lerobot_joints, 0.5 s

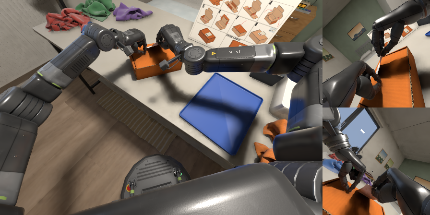R joints 103 49 -109 113 -13 -48 108, 636 -135 925, 72 21 -66, 63 18 75, 0, tips 16 41 124, 22 51 125, 3 51 125, -13 47 121, -28 49 109. L joints 80 18 -66 74 69 -40 -2, 663 -60 870, 25 -32 -91, -57 72 -40, 0, tips 14 -38 121, 21 -47 124, 6 -44 66, -10 -42 59, -21 -41 54. Torso joints 182. Base. Camera 145 -18 1245, 45 -14 -88, -22 -97 4
{"right_j1.pos": 103.1, "right_j2.pos": 49.4, "right_j3.pos": -109.0, "right_j4.pos": 112.8, "right_j5.pos": -13.0, "right_j6.pos": -48.0, "right_j7.pos": 107.6, "right_grip.pos": 0, "right_thumb_x.pos": 15.7, "right_thumb_y.pos": 40.9, "right_thumb_z.pos": 123.7, "right_index_x.pos": 22.3, "right_index_y.pos": 50.5, "right_index_z.pos": 125.2, "right_middle_x.pos": 3.2, "right_middle_y.pos": 51.3, "right_middle_z.pos": 125.4, "right_ring_x.pos": -12.7, "right_ring_y.pos": 47.1, "right_ring_z.pos": 121.4, "right_little_x.pos": -27.5, "right_little_y.pos": 48.8, "right_little_z.pos": 109.4, "left_j1.pos": 80.3, "left_j2.pos": 17.6, "left_j3.pos": -66.2, "left_j4.pos": 73.9, "left_j5.pos": 69.2, "left_j6.pos": -40.2, "left_j7.pos": -2.3, "left_grip.pos": 0, "left_thumb_x.pos": 14.3, "left_thumb_y.pos": -37.6, "left_thumb_z.pos": 121.3, "left_index_x.pos": 21.2, "left_index_y.pos": -46.7, "left_index_z.pos": 123.9, "left_middle_x.pos": 6.5, "left_middle_y.pos": -44.4, "left_middle_z.pos": 65.8, "left_ring_x.pos": -10.3, "left_ring_y.pos": -41.7, "left_ring_z.pos": 58.9, "left_little_x.pos": -21.4, "left_little_y.pos": -40.8, "left_little_z.pos": 53.5, "t1.pos": 182.3, "forward.pos": 0.0, "left.pos": 0.0, "turn_left.pos": 0.0}

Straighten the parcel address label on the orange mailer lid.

{"right_j1.pos": 104.6, "right_j2.pos": 48.9, "right_j3.pos": -109.6, "right_j4.pos": 112.1, "right_j5.pos": -11.0, "right_j6.pos": -47.4, "right_j7.pos": 106.8, "right_grip.pos": 0, "right_thumb_x.pos": 17.6, "right_thumb_y.pos": 60.9, "right_thumb_z.pos": 115.7, "right_index_x.pos": 20.0, "right_index_y.pos": 38.5, "right_index_z.pos": 119.6, "right_middle_x.pos": 4.2, "right_middle_y.pos": 44.3, "right_middle_z.pos": 121.5, "right_ring_x.pos": -12.6, "right_ring_y.pos": 47.0, "right_ring_z.pos": 121.4, "right_little_x.pos": -27.4, "right_little_y.pos": 48.7, "right_little_z.pos": 109.4, "left_j1.pos": 80.1, "left_j2.pos": 17.5, "left_j3.pos": -66.2, "left_j4.pos": 73.8, "left_j5.pos": 69.3, "left_j6.pos": -40.0, "left_j7.pos": -2.5, "left_grip.pos": 0, "left_thumb_x.pos": 14.7, "left_thumb_y.pos": -32.2, "left_thumb_z.pos": 122.5, "left_index_x.pos": 18.2, "left_index_y.pos": -50.2, "left_index_z.pos": 124.7, "left_middle_x.pos": 6.5, "left_middle_y.pos": -44.6, "left_middle_z.pos": 62.8, "left_ring_x.pos": -10.2, "left_ring_y.pos": -43.4, "left_ring_z.pos": 56.0, "left_little_x.pos": -21.3, "left_little_y.pos": -41.1, "left_little_z.pos": 50.6, "t1.pos": 183.2, "forward.pos": -0.1, "left.pos": 0.0, "turn_left.pos": 0.0}
